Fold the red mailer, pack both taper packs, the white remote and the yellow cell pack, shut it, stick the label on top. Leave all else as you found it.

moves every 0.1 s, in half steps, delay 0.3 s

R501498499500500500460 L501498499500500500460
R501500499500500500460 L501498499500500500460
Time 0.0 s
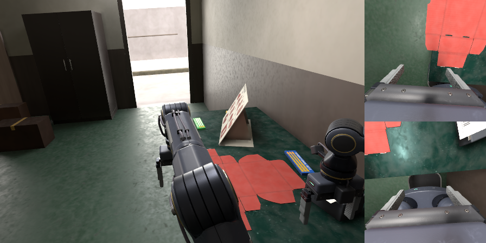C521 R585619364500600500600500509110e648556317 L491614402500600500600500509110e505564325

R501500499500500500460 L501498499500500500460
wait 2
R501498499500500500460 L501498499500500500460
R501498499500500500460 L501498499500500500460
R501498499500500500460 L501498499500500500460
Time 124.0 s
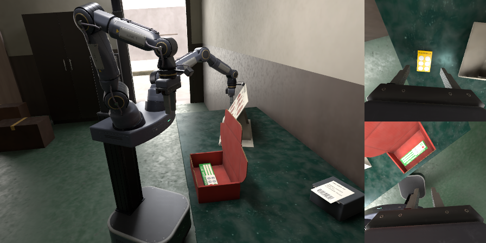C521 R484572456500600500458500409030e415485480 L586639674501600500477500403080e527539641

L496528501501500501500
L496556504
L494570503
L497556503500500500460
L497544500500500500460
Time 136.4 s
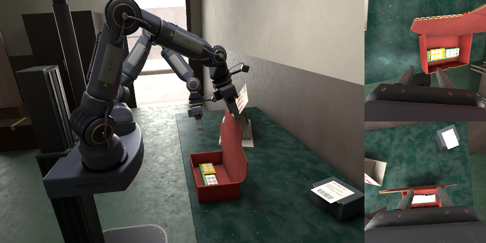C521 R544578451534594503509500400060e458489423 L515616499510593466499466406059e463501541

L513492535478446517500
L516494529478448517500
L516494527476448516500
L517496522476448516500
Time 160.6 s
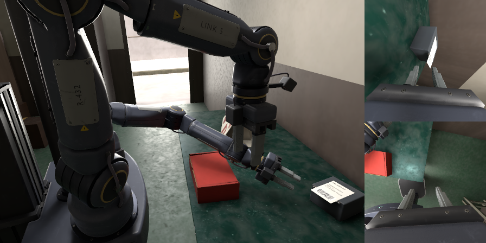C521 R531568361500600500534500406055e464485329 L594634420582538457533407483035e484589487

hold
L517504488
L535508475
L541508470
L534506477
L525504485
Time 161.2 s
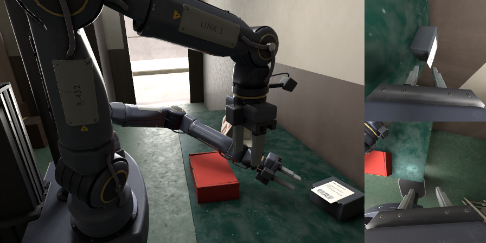C521 R531568361500600500534500406055e464485329 L595635420582538457533407483035e485589486

L520502488500500500465
L518502490
L518500490
L511500494
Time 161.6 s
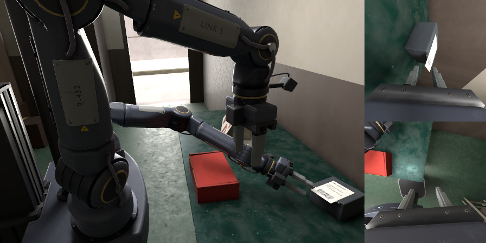C521 R531568361500600500534500406055e464485329 L603637414582538457533407483035e491586475

hold
hold
hold
hold
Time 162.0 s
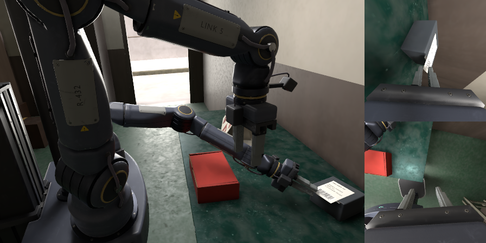C521 R531568361500600500534500406055e464485329 L607637412582538456533407483006e494584469

hold
R499498501500500500475 L493494504
L490478504
L487464504
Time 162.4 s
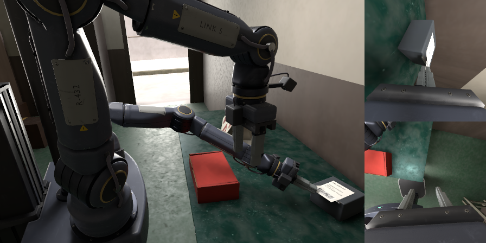C521 R531568361500600500534500406055e464485329 L607636412582536456531407483001e493584469

R493498504 L489450506501500501500
R495510526500502500500 L492440509501506501500
R498526551500504500500 L495428517501516501500
R498540582499506499500 L493408530501526501500
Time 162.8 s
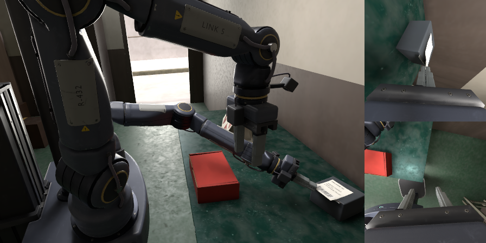C521 R531568361500600500534500406055e464485329 L606632413582537456533407483000e493581472

R497546600500508497500 L488392544504534501500
R495552612501508499500 L475382554507540501500
R495552612501508499500 L460392559507538501500
R498554615501508499500 L444404566507536498500
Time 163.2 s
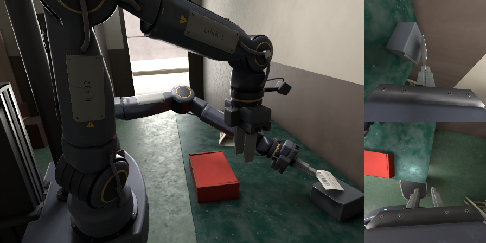C521 R531573370500600500532500405030e468484336 L605618416577538449531407479000e494562472

R498556617503508497500 L430416575507532496500
R498554612503508497500 L418438579508528494500
R498552612501510499500 L408452581508522491500
R498552612501510499500 L402472581507516490500
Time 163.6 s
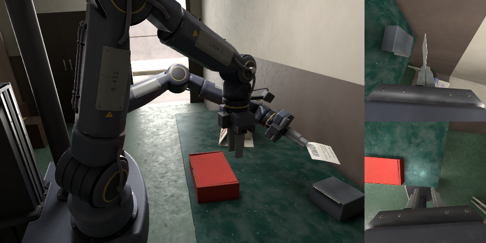C521 R531584393500600499526499404030e476485355 L599596428562541433524409467000e490543475

R498554612503508497500e517546603 L401486582507512490500
R498554615503508497500e513552602 L400504584507506490500
R498554612501508499500 L401516582505502489500
R498554612501508499500 L404532582505498489500
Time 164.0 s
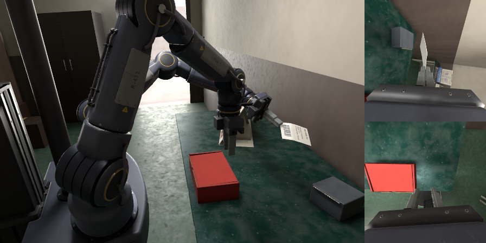C521 R532596416501600499520499402030e482492374 L582586445553542426514410459000e477531489

R499552605503508497500 L409542579504496490500
R499544591503506497500 L412552576503492489500e430510552
R500532569501506499500 L415562571501488490500
R501516537 L419572564500484492500
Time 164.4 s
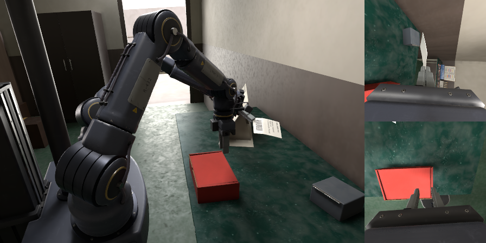C521 R532607440502600500514499401030e485503394 L562589463555541427506411455000e461526503

R500504511 L423578554498484493500
L421588538496482499500
L421588515492482503500
L419576474487484507500
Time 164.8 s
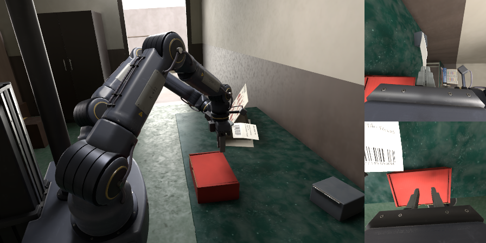C521 R532615455503600499510499401030e486513405 L545601479564537433504411455000e447530514

L417560439485486513500
L419534408483492517500
L428510399483500520500
L438496401485504519500
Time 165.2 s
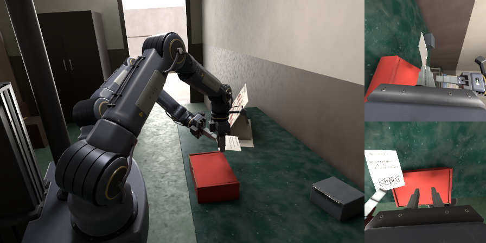C521 R532615455503600500510500401030e486513405 L529619483572534439510409461000e434541523

L449490415489504514500
L468492447494502509500
hold
hold
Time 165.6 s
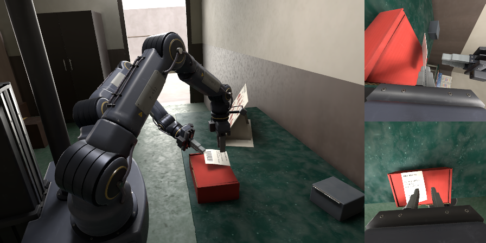C521 R532615455503600500510500401030e486513405 L514623464569536437524407472000e427543525

L499498499500502500500
hold
hold
hold
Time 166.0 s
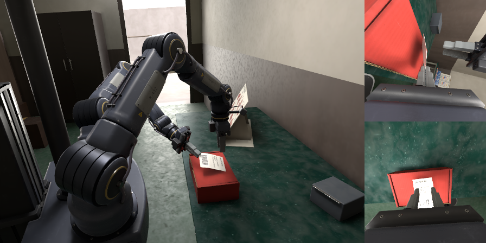C521 R532615455503600500510500401030e486513405 L510622458567537436527407474000e425544525

hold
R499498496 L501500496
R500498494
hold
L500498497
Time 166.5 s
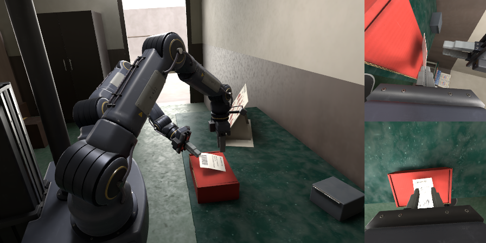C521 R532615455503600500510500401030e486513405 L510622458567537435527407474000e426543525

hold
hold
R499508499 L498504490
R497520497 L500510483
R499528496 L500516486
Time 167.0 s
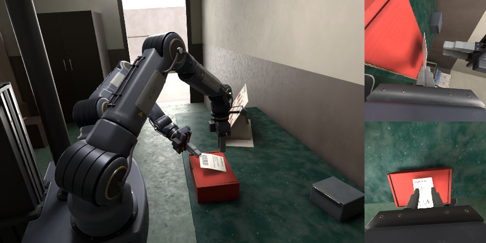C521 R532615454503600500510500401030e486513405 L510622457567537435527407474000e426543525

R499528496 L498520493
R499526496 L497524500
R497524497 L496526501
R497526497 L496528504
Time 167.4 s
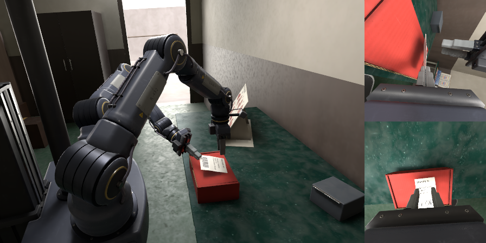C521 R532618454503600500510500401030e487515406 L510624455567537435527407474000e426547526

R499530496 L496526504
R500536497501500499500 L497516503
R500544497
R499546496
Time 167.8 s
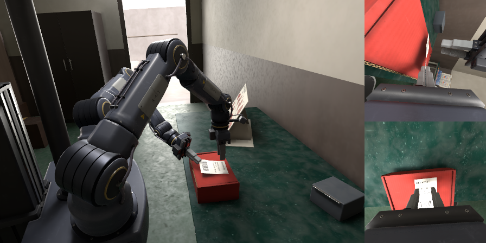C521 R532624454503600500510500401030e488518407 L510630456567537435527407474000e426552527

R500540497 L500498497
R499532499
R499524499
hold
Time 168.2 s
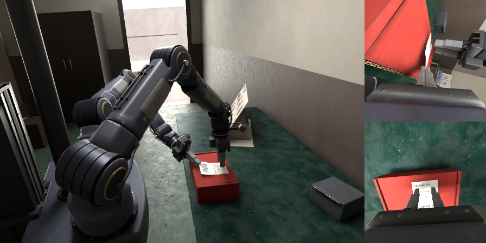C521 R532632454503600500510500401030e490522410 L509632457567537435527407474000e427554527

hold
R500504497
hold
L499498499500500500514
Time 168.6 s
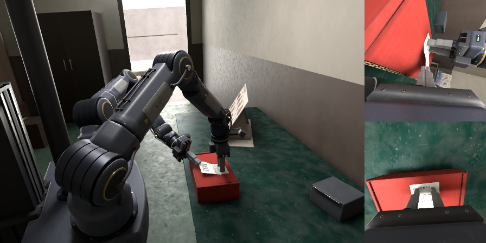C521 R532637454503600501510500401030e491525411 L510632457567537435527407474000e427554527

hold
hold
hold
hold
hold
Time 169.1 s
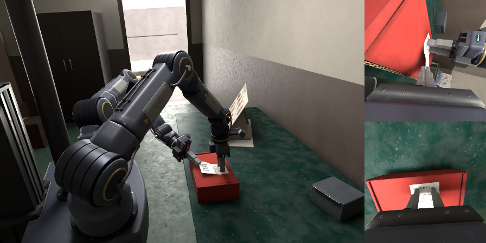C521 R532637454503600500510500401030e491525411 L510632457567537435527407474000e427554527

L496498501
L489498509
L479498519
L471496527
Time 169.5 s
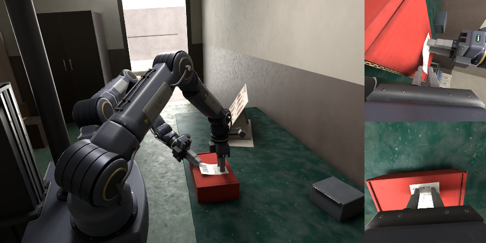C521 R532637454503600500510500401030e491525411 L509632457567537435527407474014e427554527

L467492529
L462484533
L457474539
L453470543
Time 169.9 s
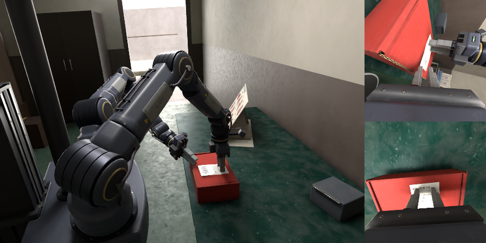C521 R532637454503600500510500401030e491525411 L505632461567537436527407474014e424550527

L451470542
L468480525
hold
L499498499
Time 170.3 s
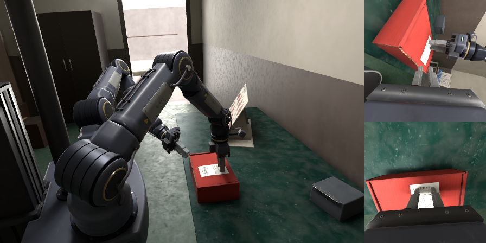C521 R532637454503600500510500401030e491525411 L496627470567538436527407474014e418540525

hold
R499502496
R493492496
R483480495
R472480495
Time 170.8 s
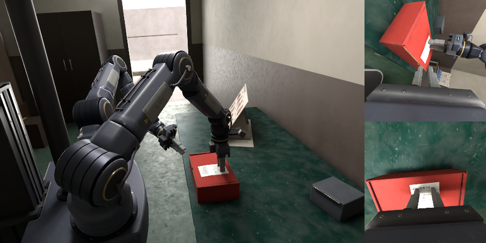C521 R532637454503600500510500401030e491525411 L493625472567537435527407474014e416536523

R466494495
R472514495
R484524496
R494518497
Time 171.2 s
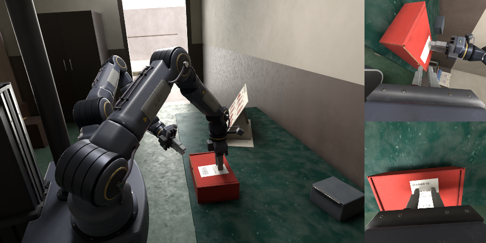C521 R529635454503600501510500401030e489522410 L493625472567537435527407474014e416536523

R497506497
R490494496
R480482495
R470480493
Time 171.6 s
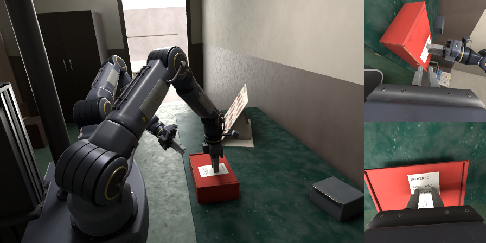C521 R525637454504600501510500401030e487522412 L493625472567537435527407474014e416536523

R465492493
R472514495
R484524496
R494518497
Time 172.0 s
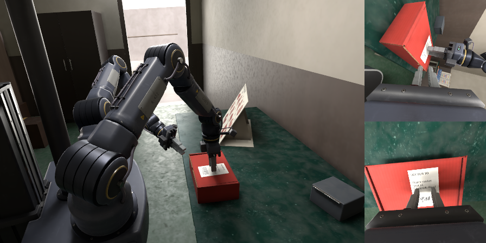C521 R522635453503600501510500401030e485519411 L493625472567537435527407474014e416536523

hold
R490494496
R482482496
R470482496
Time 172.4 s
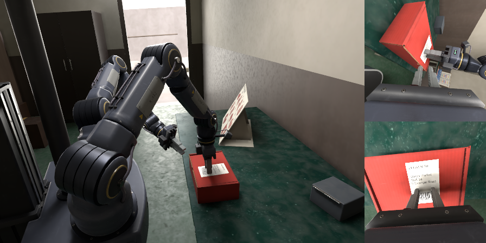C521 R518637453504600501510500401030e484520412 L493625472567537435527407474014e416536523

R465494493
R472512495
R484522496
R496518496
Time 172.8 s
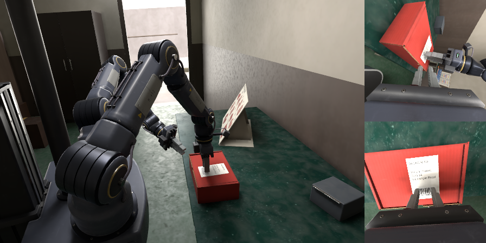C521 R515635452503600500510500401030e481517411 L493625472567537435527407474014e416536523

R499508496
hold
hold
R499478496 L496472504500500500540
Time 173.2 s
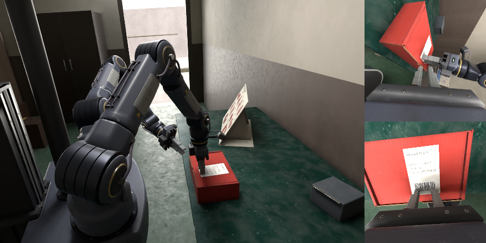C521 R511638452503600501510500401030e480518413 L493625472567537435527407474014e416536523

R501450490500500500540 L492444509500500500540
R518436459 L487428510501500499540
R535442420 L487434507501500499540
R548454399 L492460503500500500540
R553460393 L497482500500500500540
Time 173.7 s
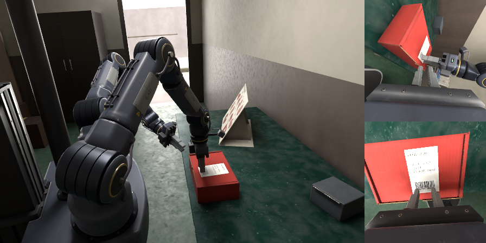C521 R511633452503600500510500401030e479515411 L493620474567537435527407474014e415531521

R551464393 L499496499500500500527
R548464396
R542466407
R533474429 L500500497
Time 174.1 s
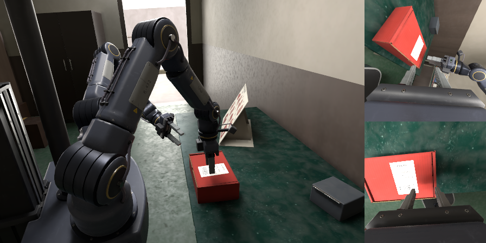C521 R520623433503600501510501401057e483504397 L491611475567538436527407474057e413521516

R516486460
hold
R500498497
hold
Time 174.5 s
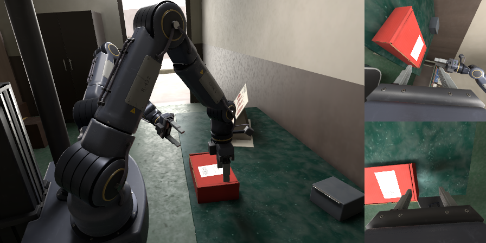C521 R528617415503600501510501401070e487498383 L491611475567538436527407474069e412521516

hold
hold
hold
hold
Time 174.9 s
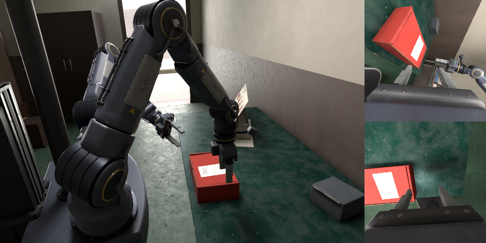C521 R529616413503600500510500401070e487497382 L491611475567538436527407474069e413521516

hold
hold
hold
hold
